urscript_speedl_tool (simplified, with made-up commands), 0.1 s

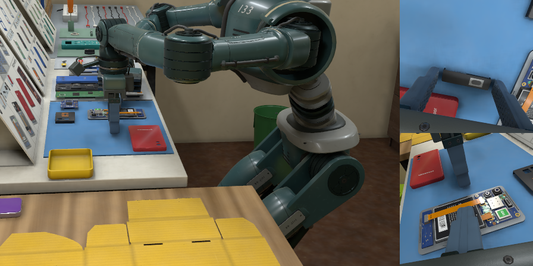R -187 464 1453, 2 43 -90, -100 -1 -3, 0. L -178 469 1331, 0 100 0, -19 0 98, 72. Base. Camera 487, 2 34 94, 100 -5 0

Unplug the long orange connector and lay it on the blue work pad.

right: speedl(in_tool([0.000, 0.000, 0.000, 0.00, 0.00, 0.00]), a=5)
right: rq_move(255)
left: speedl(in_tool([-0.020, 0.023, -0.058, 0.00, 0.00, 0.00]), a=5)
left: rq_move(88)
set_base([0.000, 0.000, 0.00])
